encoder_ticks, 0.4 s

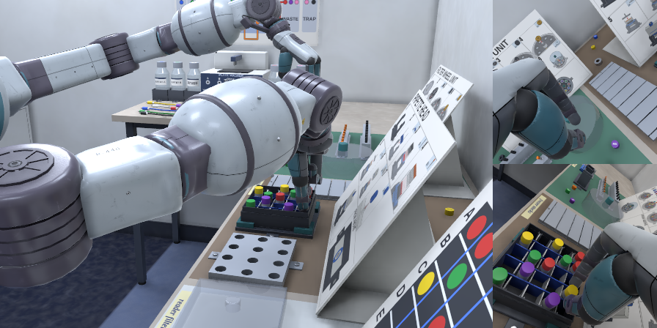R joints 122 1 -78 64 98 -63 -28, 797 313 60, 1 4 -100, 4 100 4, 3, tips 21 41 152, 24 73 154, 9 55 79. L joints -20 99 73 80 103 -72 -16, 723 674 201, -1 0 -100, -97 25 1, 1, tips 21 -42 153, 24 -73 155, 9 -55 93. Torso joints 280. Camera 906 -564 407, -24 92 -30, 97 25 0
3441,2057,1161,2779,3167,1326,1727,3,21,41,152,24,73,154,9,55,79,1826,3179,2874,2953,3217,1228,1863,1,21,-42,153,24,-73,155,9,-55,93,280

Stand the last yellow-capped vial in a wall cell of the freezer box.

3440,2057,1161,2778,3167,1326,1726,8,21,37,153,24,77,155,9,55,79,1826,3180,2874,2953,3217,1228,1863,1,21,-42,153,24,-73,155,9,-55,93,280
